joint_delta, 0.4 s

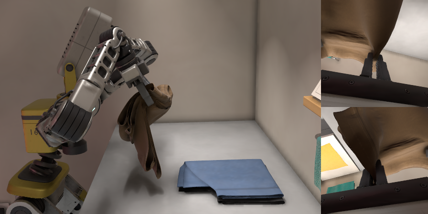R joints 122 59 -65 116 110 -108 59, 351 -223 1081, 44 13 -89, -11 99 9, 8. L joints 125 1 -70 100 -93 105 -80, 346 -83 1080, 66 -10 -75, 3 99 -10, 10. Torso joints 241. Base. Camera 492 -1367 1350, -9 97 -24, 100 8 -4

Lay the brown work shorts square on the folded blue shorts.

R486500492504484514496496 L515516462508512460500495 B500500500
